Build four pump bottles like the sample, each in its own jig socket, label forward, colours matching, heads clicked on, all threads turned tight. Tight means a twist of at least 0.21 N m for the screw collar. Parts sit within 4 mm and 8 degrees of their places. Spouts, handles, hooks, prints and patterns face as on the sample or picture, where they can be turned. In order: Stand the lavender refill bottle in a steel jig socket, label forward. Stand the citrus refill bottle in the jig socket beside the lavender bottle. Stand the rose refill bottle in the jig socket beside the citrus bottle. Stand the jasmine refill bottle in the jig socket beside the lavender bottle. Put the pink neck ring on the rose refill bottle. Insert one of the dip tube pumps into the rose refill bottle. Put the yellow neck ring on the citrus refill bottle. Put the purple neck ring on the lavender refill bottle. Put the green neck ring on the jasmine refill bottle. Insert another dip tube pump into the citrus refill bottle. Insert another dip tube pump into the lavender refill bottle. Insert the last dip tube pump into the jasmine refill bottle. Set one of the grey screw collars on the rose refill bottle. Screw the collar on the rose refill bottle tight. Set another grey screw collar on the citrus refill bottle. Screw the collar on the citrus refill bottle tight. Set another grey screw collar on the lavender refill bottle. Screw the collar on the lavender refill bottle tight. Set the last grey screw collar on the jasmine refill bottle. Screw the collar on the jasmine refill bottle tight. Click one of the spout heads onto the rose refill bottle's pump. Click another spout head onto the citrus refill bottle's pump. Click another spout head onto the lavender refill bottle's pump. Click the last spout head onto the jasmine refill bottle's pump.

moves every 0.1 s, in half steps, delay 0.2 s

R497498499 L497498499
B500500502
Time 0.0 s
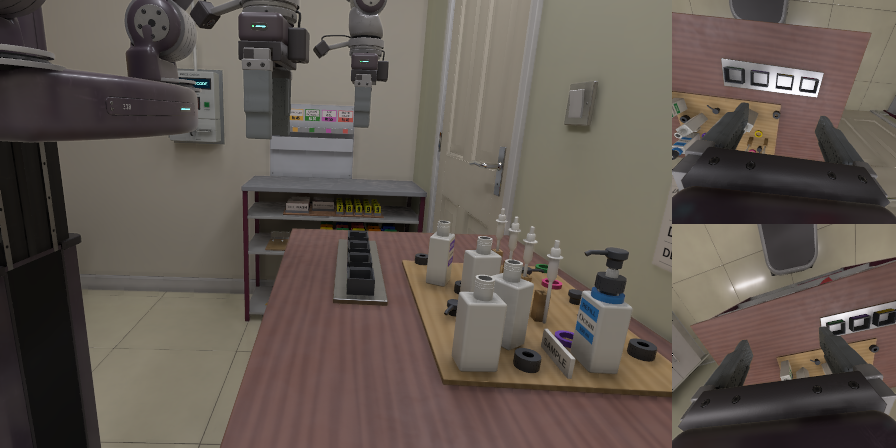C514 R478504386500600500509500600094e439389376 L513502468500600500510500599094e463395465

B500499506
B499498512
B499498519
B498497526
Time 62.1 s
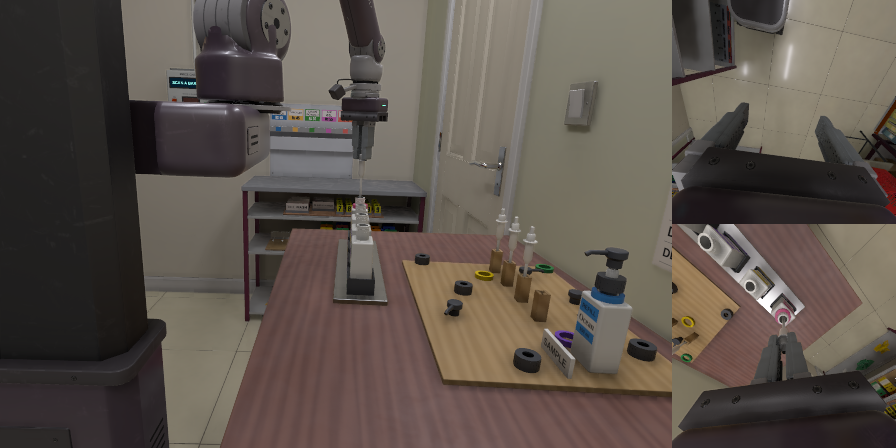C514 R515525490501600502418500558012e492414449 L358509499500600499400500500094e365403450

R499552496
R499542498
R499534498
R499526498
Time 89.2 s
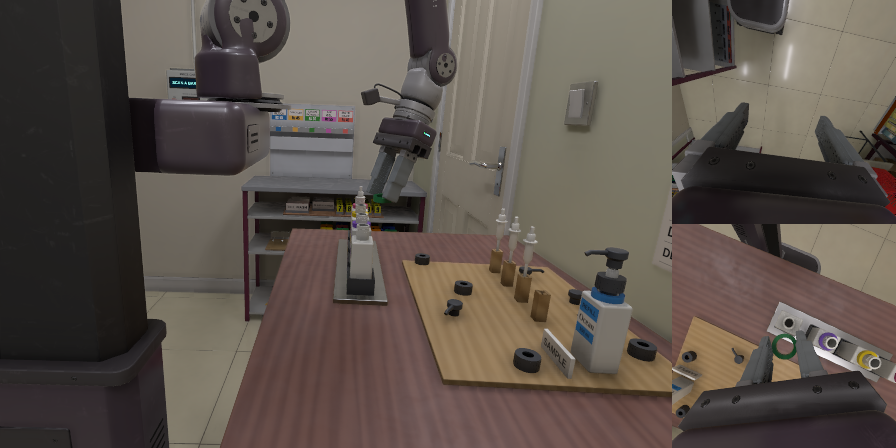C514 R514533426463591483456499590034e519414428 L358509499500600499400500500094e365404449

hold
hold
R497498499502500499500
hold
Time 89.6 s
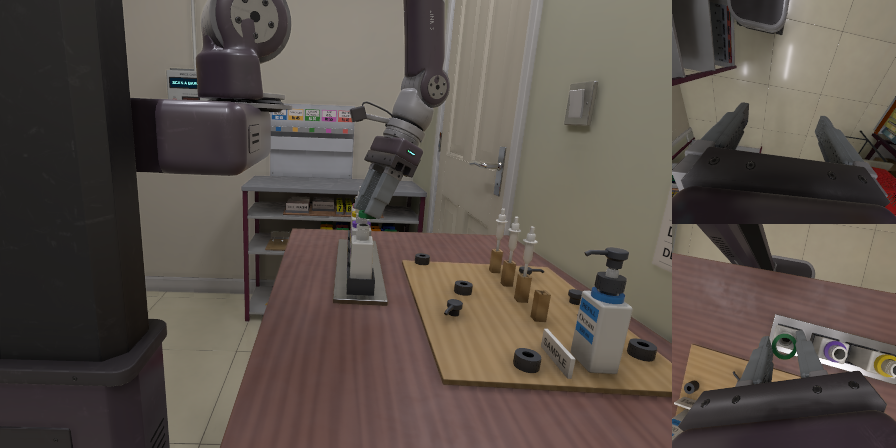C514 R513536426461590483461501592034e521417428 L358509499500600499400500500094e365404449

R499498498
hold
R497502497501500502500
R492506497
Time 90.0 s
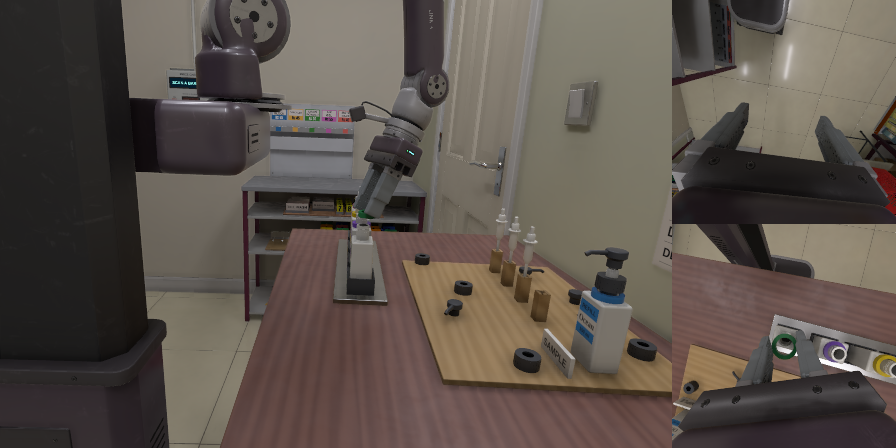C514 R513536426461591484461500592034e521417428 L358509499500600499400500500094e365404449

R491506495501500502500
R490506496501500504500
R492508497
R495508498
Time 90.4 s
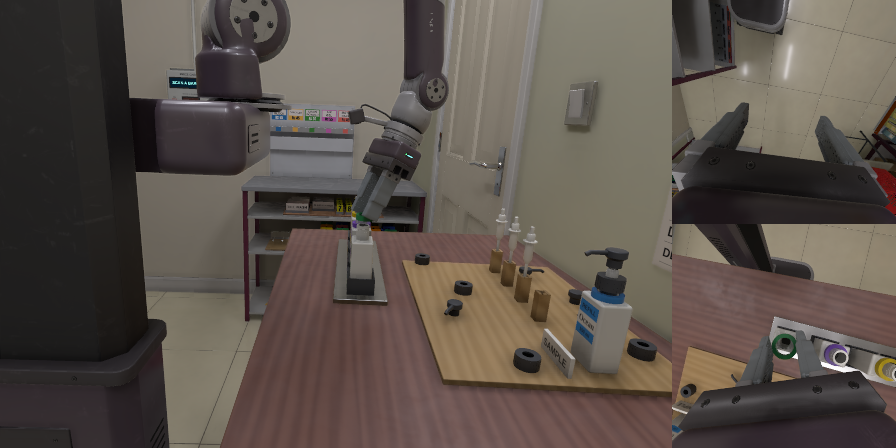C514 R511538426459590484462499592034e522418428 L358509499500600499400500500094e365404449

R497508497
R499510496
R499510498
R497510499
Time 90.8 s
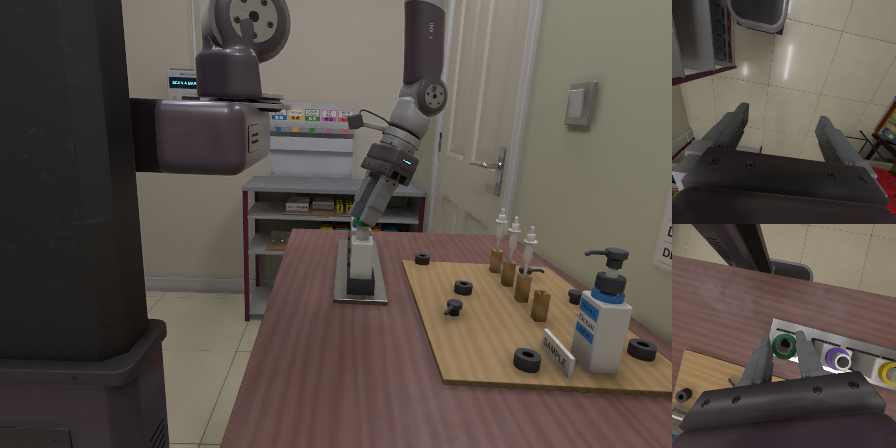C514 R511540425459590484462499592034e523420429 L358509499500600499400500500094e365404449

R497510499
R499510498
R499510498
R499510498
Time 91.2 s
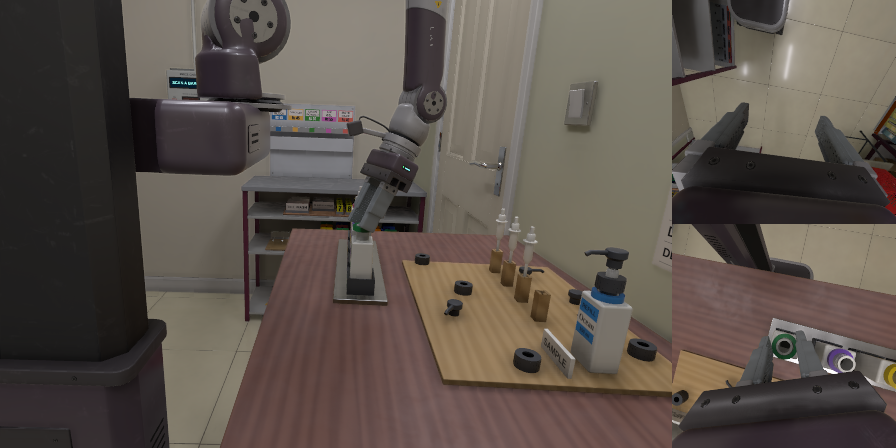C514 R511543426459590484461499592034e525423429 L358509499500600499400500500094e365404449

R499510496
R499510496
R497508499
R497504499
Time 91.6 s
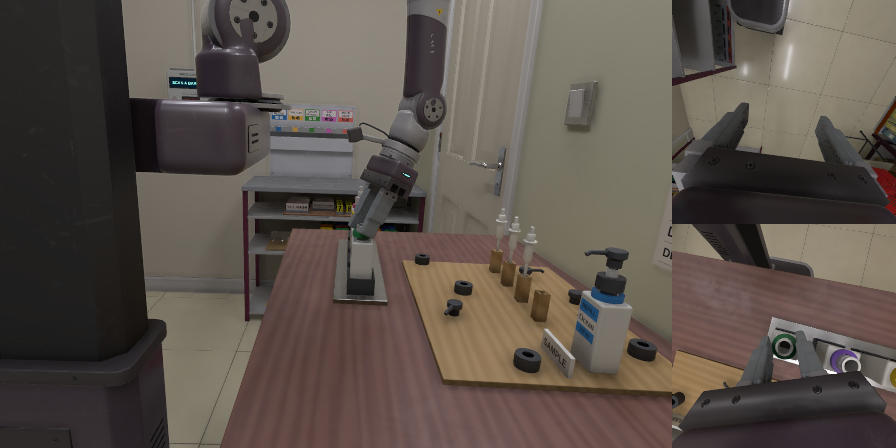C514 R511546425459590484462499592034e526425430 L358509499500600499400500500094e365404449

hold
R499500498
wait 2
R499498498500500500515
hold
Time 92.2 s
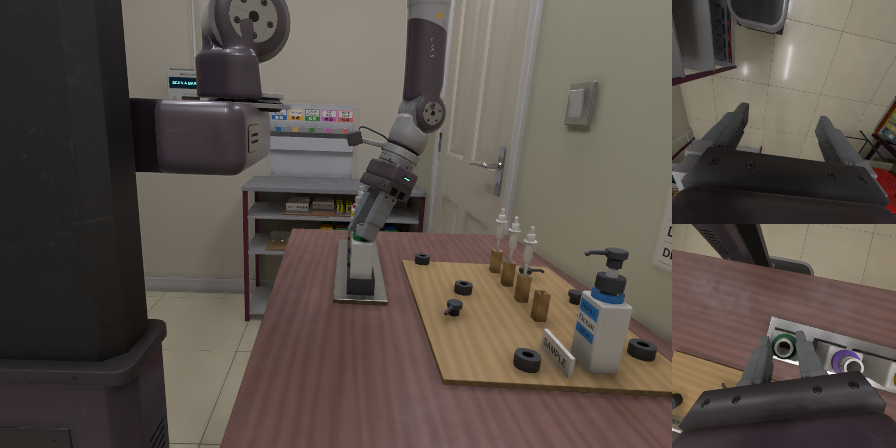C514 R511546426459590484462499592034e526426430 L358509499500600499400500500094e365404449

hold
hold
hold
R502484499501500497500
R511464500502500495500
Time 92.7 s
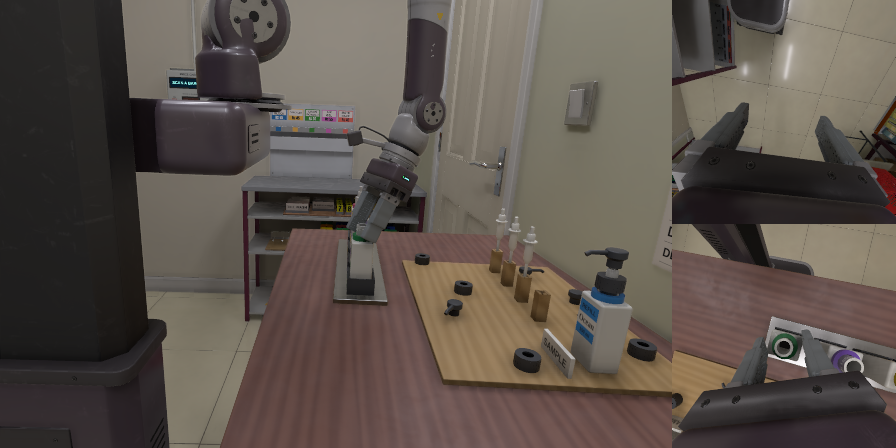C514 R511546426459590484462499592049e526426430 L358509499500600499400500500094e365404449

R543454504503502490500
R579454509505502485500
R607462513506502483500
R623470515507504480477
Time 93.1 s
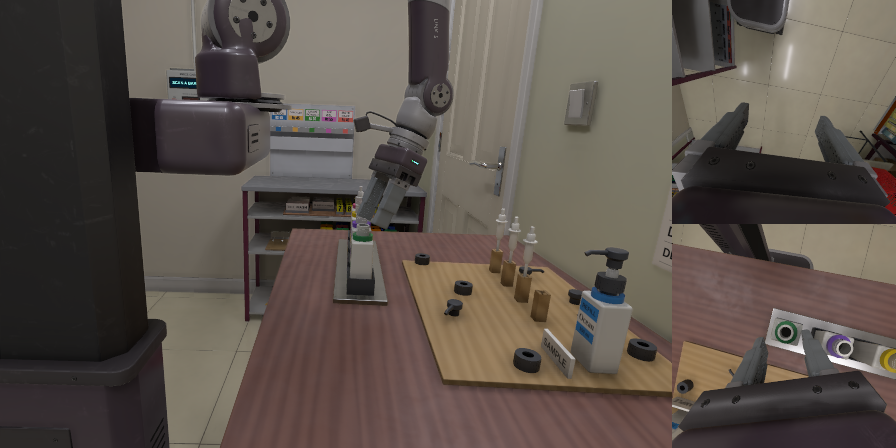C514 R523537428467593487463499593049e523418427 L358509499500600499400500500094e365404449

R630478517506504478500
R632482516506504478500
R630488517508504477500
R630492519507504475500
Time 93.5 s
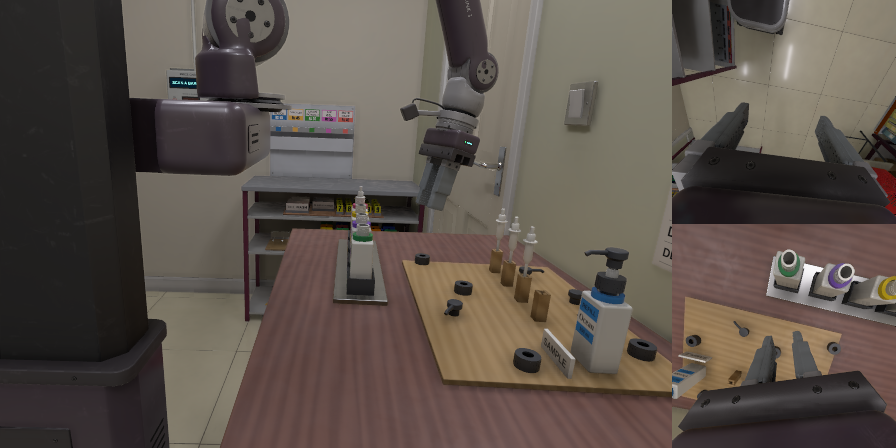C514 R548533431479597492465500594026e525418423 L358509499500600499400500500094e365404449

R625496516508504477500
R616498514507502480500
R591504513506502483500
R561508508503502486500
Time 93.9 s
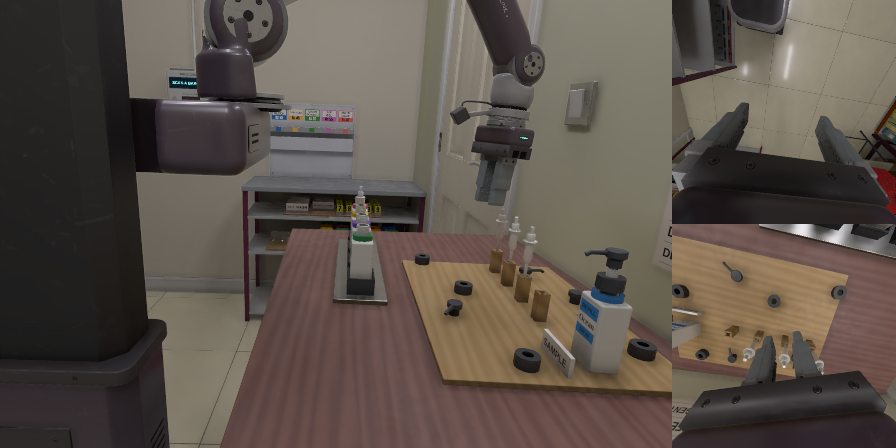C514 R575532436493600498467500594026e532425422 L358509499500600499400500500094e365404449

R529506503
hold
R499500498501500497500
hold
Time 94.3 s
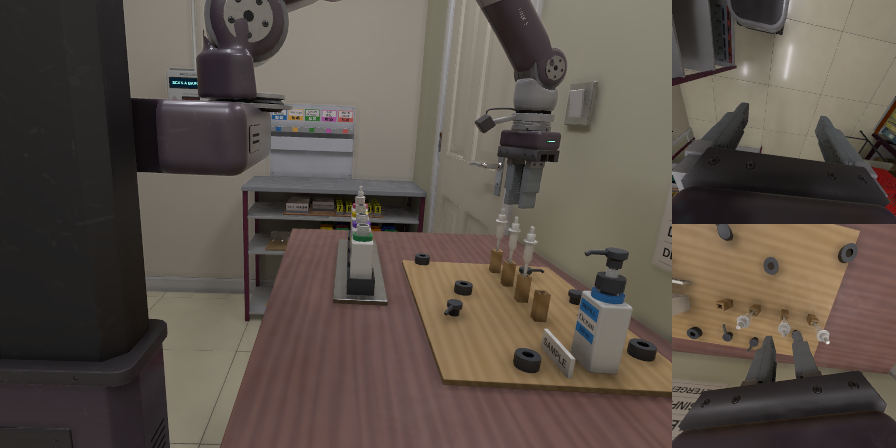C514 R584533437499600499468500595026e534429423 L358509499500600499400500500094e365404449

hold
R497512499
R497524499
R497532499
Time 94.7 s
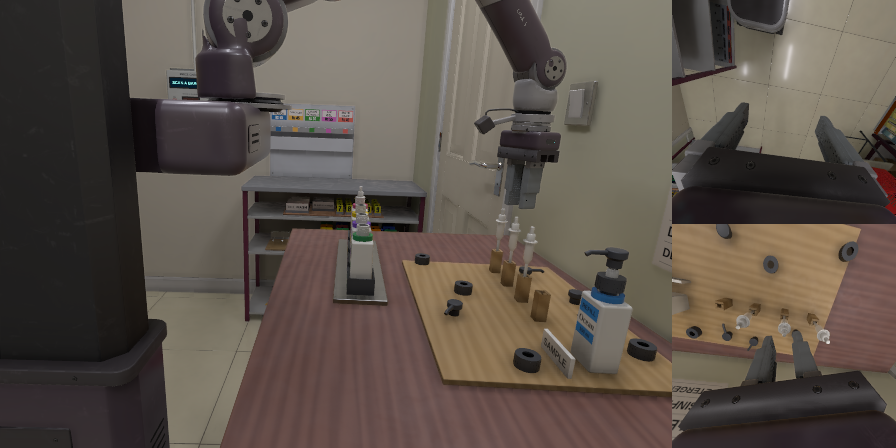C514 R584536437500600500468500595026e535430423 L358509499500600499400500500094e365404449

R497534499
R497528499
R499520496
R499512496
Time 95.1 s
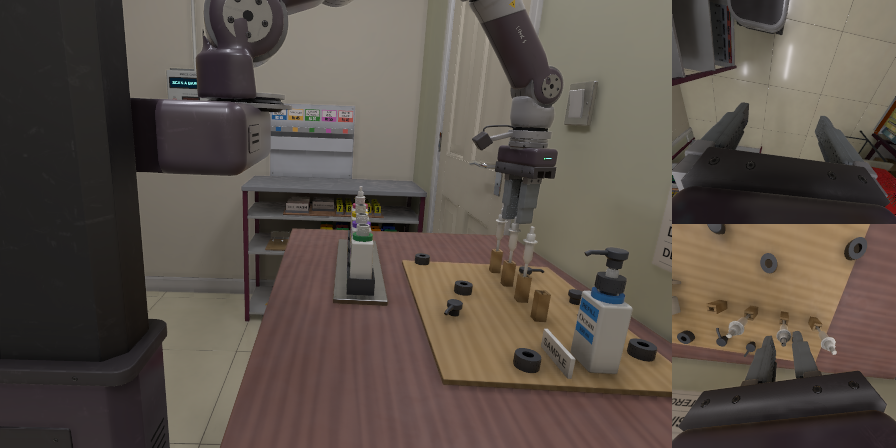C514 R584542437500600500468500595026e537435423 L358509499500600499400500500094e365404449

R497506499
hold
hold
R499498496500500500482
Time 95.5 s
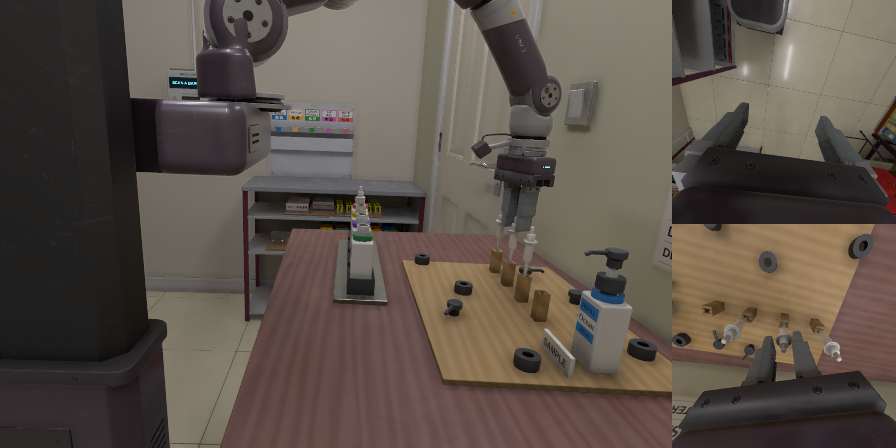C514 R584544437500600500468500595026e537436424 L358509499500600499400500500094e365404449

hold
hold
hold
hold
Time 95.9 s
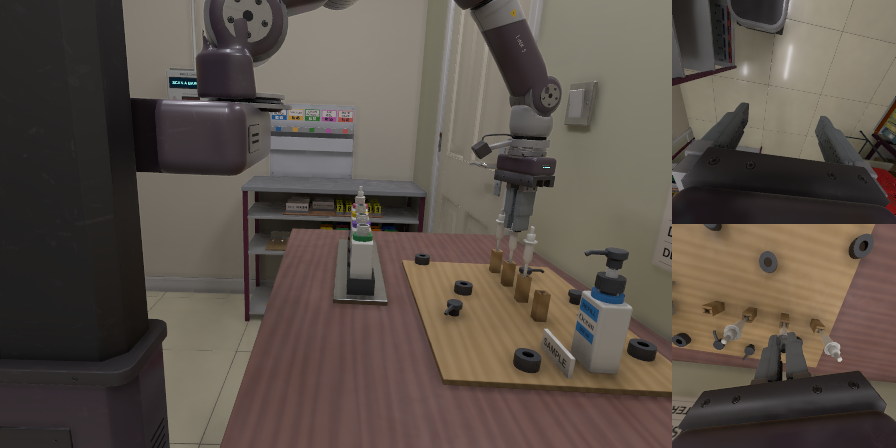C514 R584544437500600500468500595012e537436423 L358509499500600499400500500094e365404449

R497498499502500499496
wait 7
R497476499
R497454499
R497438497
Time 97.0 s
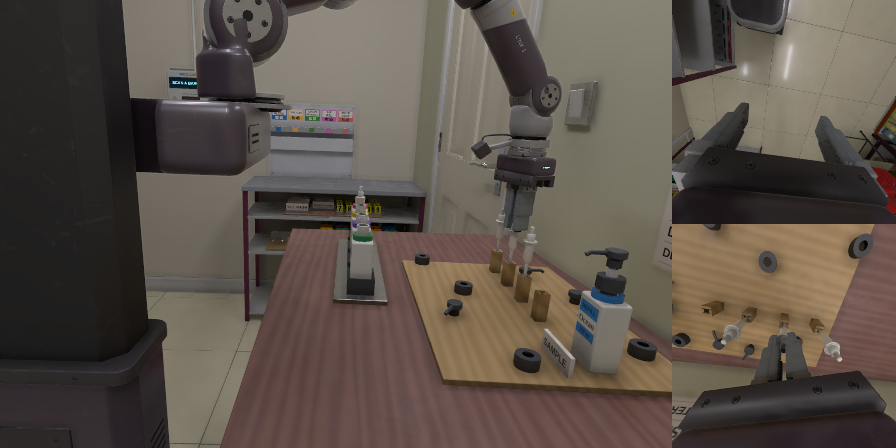C514 R583544437500600500468500595012e537435423 L358509499500600499400500500094e365404449

R493434499
R471442509
R445452524
R418456537
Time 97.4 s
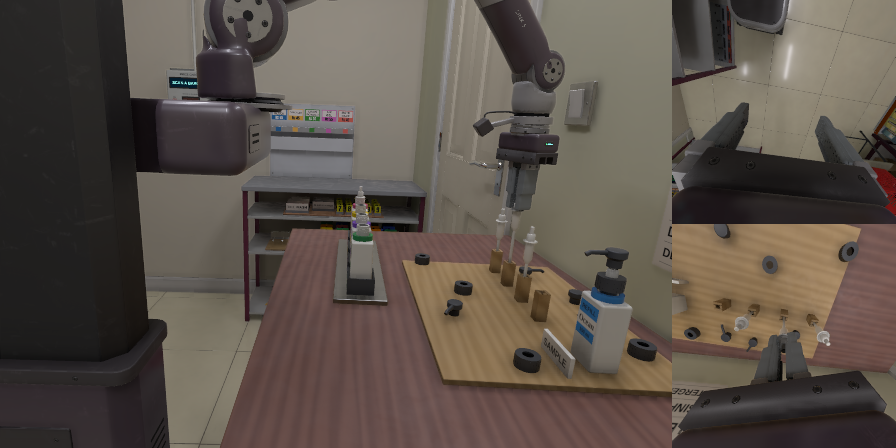C514 R583531437501600500468500595012e532425423 L358509499500600499400500500094e365404449

R398458547
R387460552
R385464551499500503500
R385466551
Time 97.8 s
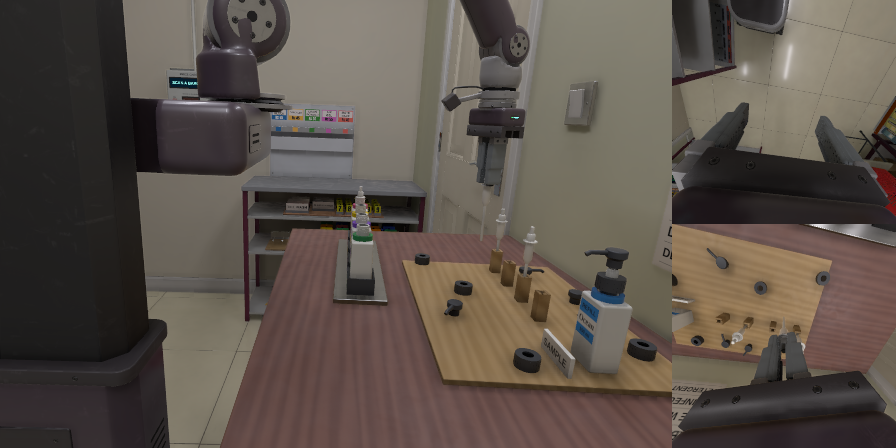C514 R564522446501600500468500595012e518412427 L358509499500600499400500500094e365404449

R386468550e434454522 Le500502500
R386470550
R386472550
R390476549
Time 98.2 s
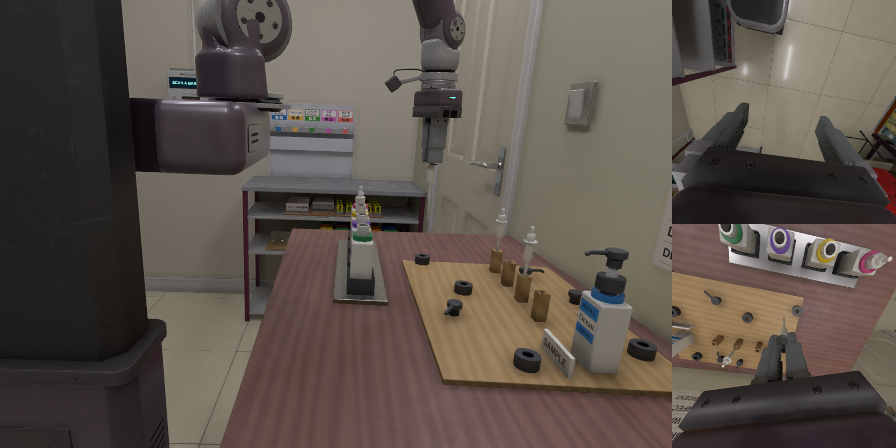C514 R537514458501600499468501595012e503402432 L358509499500600499400500500094e365404449

R401480544501500502500
R425488533
R450496520
R476500510
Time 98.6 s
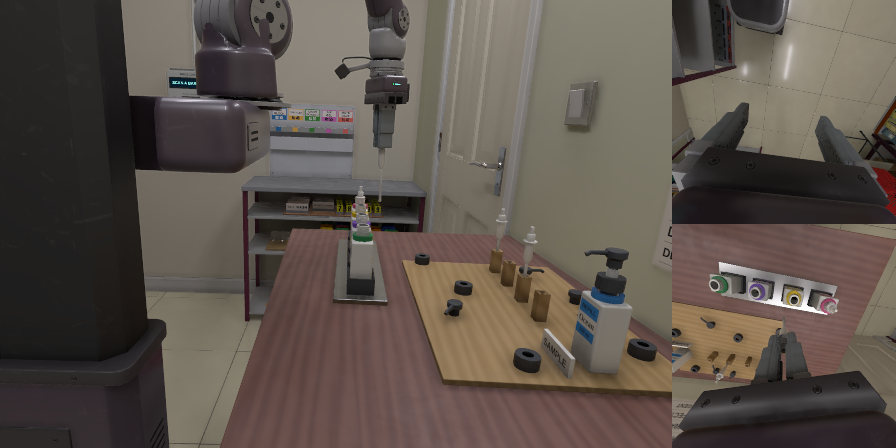C514 R517510467501600499468501595012e491397434 L358509499500600499400500500094e365404449

hold
R499500498
hold
R497502499
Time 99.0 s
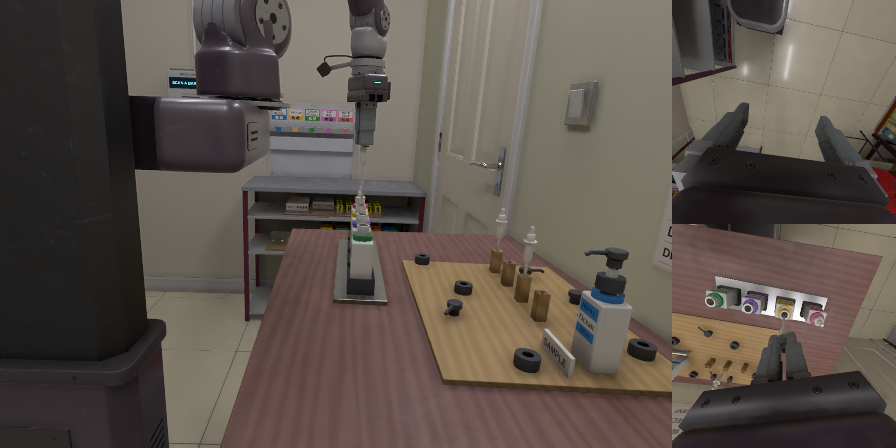C514 R514510469500600499468501595012e489397435 L358509499500600499400500500094e365404449

R497522499
R499546498
R500568500
R500578500
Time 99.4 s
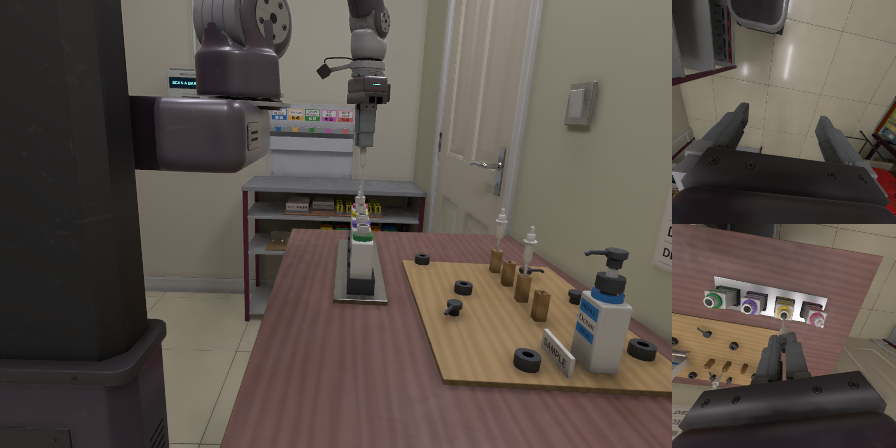C514 R514514468500600499468501595012e492400438 L358509499500600499400500500094e365404449

R499572498
R499562498
R499550496
R499542496
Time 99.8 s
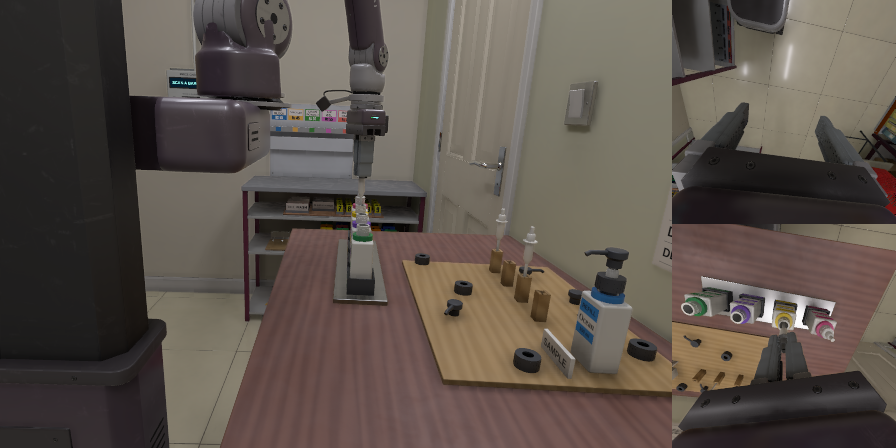C514 R514532469500600499468501595012e498410447 L358509499500600499400500500094e365404449

R499534498
R499528498
R499516498
R499506498
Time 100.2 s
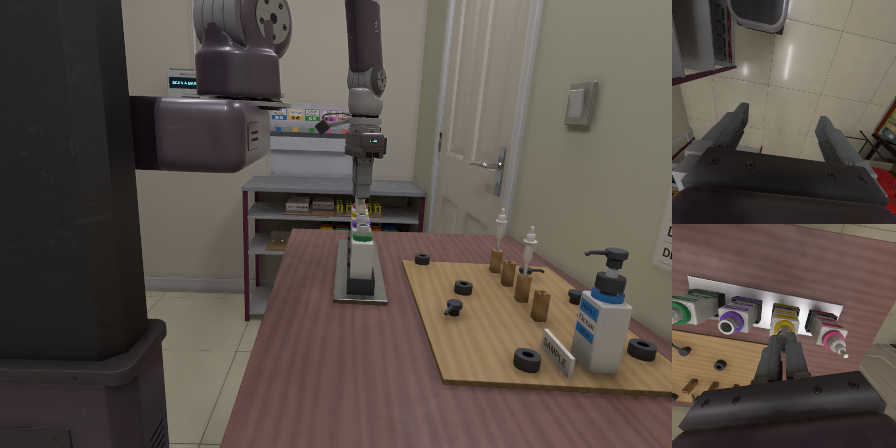C514 R514540469500600499468501595012e501416451 L358509499500600499400500500094e365404449

R499500498
hold
hold
R499498498500500500514
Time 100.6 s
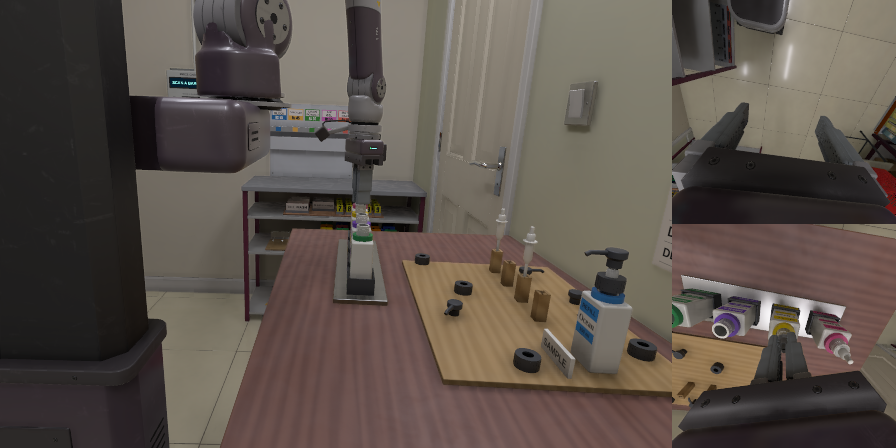C514 R514541469500600499468501595012e502417452 L358509499500600499400500500094e365404449

hold
hold
hold
R501488497
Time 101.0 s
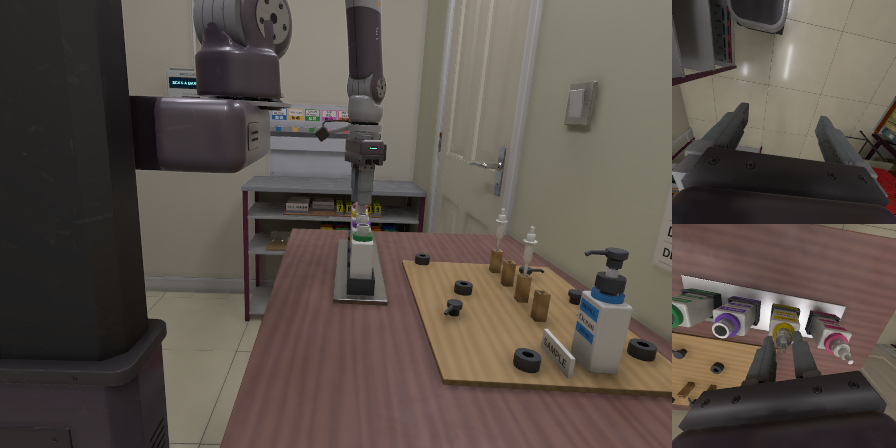C514 R514541469500600499468501595026e502417452 L358509499500600499400500500094e365404449

R506470498
R532458500
R569458500
R603464499
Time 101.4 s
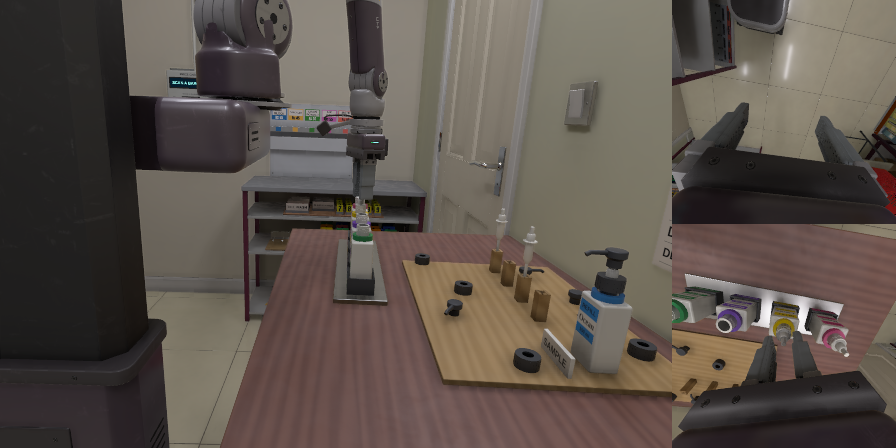C514 R519535469500600499468501595026e502413448 L358509499500600499400500500094e365404449

R621476496
R630486491
R633492481
R630496469
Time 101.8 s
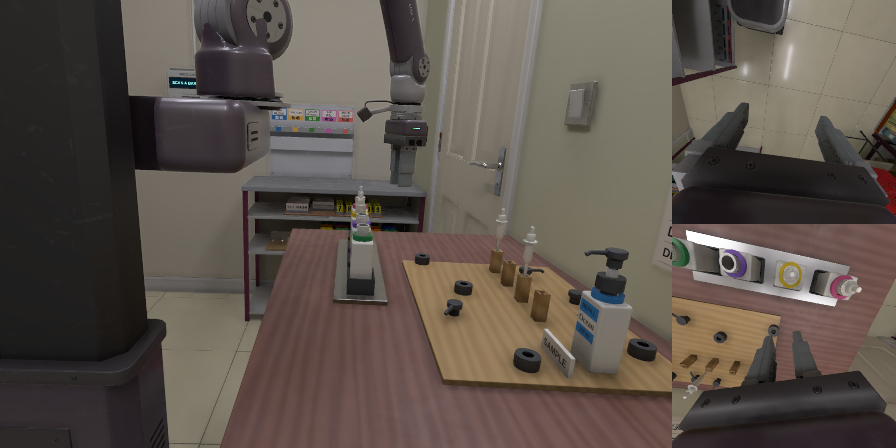C514 R545530468499600499468500595026e512415443 L358509499500600499400500500094e365404449

R626500460501500497500
R619504452
R609510450
R592512454
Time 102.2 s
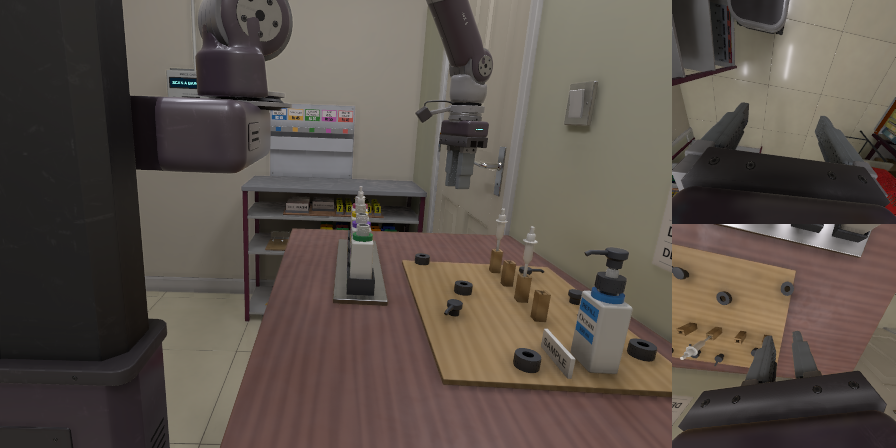C514 R569531462499600500468500595026e526425437 L358509499500600499400500500094e365404449

R564514466
R535510479
R511504491
hold
